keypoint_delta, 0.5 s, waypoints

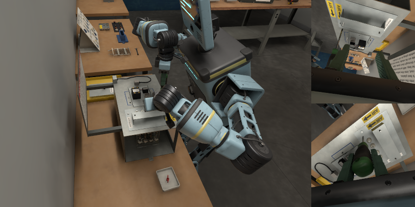R 72 565 811, 1 100 0, -11 0 -99, 33. L 27 575 633, -17 75 64, -96 1 -27, 56. Base. Camera 1715, 4 66 75, 100 -6 0

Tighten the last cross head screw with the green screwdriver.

R521501502488501467510500534 L500500500 B500500500
